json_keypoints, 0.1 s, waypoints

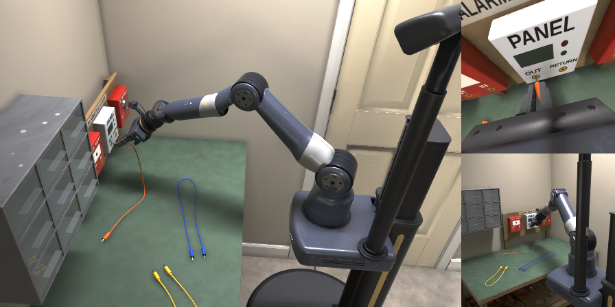R 803 -201 200, 77 0 -64, 0 -100 0, 11. Base. Camera 365 985 1065, 2 -80 -60, -100 -6 4
{"arm": {"points": [710.4, -201.5, 276.3, 802.8, -185.9, 199.8, 803.0, -216.9, 199.9]}, "base": [0.0, 0.0, 0.000]}

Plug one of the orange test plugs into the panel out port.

{"arm": {"points": [722.3, -201.0, 276.5, 814.8, -190.8, 200.1, 814.9, -211.0, 200.2]}, "base": [0.0, 0.0, -0.001]}
